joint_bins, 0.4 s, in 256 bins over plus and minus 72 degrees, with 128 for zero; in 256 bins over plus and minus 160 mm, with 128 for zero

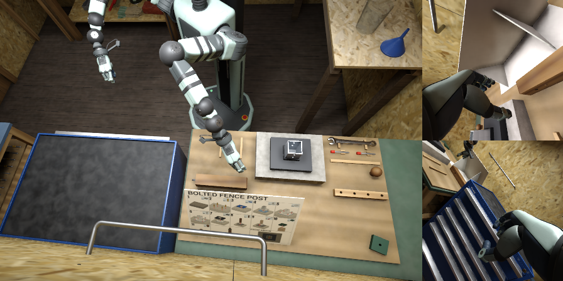R joints 143 45 23 109 -6 -21 -74, 517 -146 228, 17 30 -94, 46 82 34, 20, tips 14 17 90, 14 62 92, 5 36 62, -8 34 56. L joints 119 -16 -62 113 -12 -2 43, 406 543 179, -22 30 -93, -46 -87 -17, 64, tips 13 -1 105, 17 -77 107, 4 -79 105, -10 -80 102. Torso joints 707. Base. Camera 629 743 1136, -21 -33 -92, -71 70 -9

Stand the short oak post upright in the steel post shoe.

128 128 128 128 128 128 128 62 128 128 128 128 128 128 128 128 128 128 128 128 115 129 137 107 133 121 114 211 128 128 128 129 127 128 128 128 128 128 128 128 127 128 128 128
